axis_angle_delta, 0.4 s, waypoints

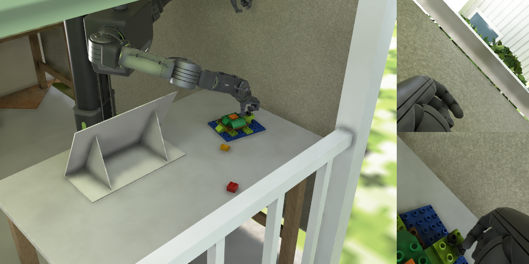R 546 95 58, 0 0 -100, 43 90 0, 12, tips 15 23 91, 14 58 93, 5 37 62, -9 34 55, -18 32 50. L 470 341 414, 48 -13 -87, -84 23 -50, 11, tips 14 -22 90, 14 -56 91, 5 -37 62, -8 -34 55, -18 -33 50. Base. Camera 819 -1597 1077, -23 81 -55, 96 28 0

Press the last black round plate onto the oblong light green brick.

right position: 0.5 -0.1 -0.5; gripper: 1.1; thumb: 0.0 0.0 0.0; index: 0.0 -0.2 -0.1; middle: 0.0 0.0 0.0; ring: 0.0 0.0 0.0; little: 0.0 0.0 0.0
left position: 0.0 0.0 0.0; gripper: 1.1; thumb: 0.0 0.0 0.0; index: 0.0 0.0 0.0; middle: 0.0 0.0 -0.1; ring: 0.0 0.0 0.0; little: 0.0 0.0 0.0
base: 0.0 0.0 0.0
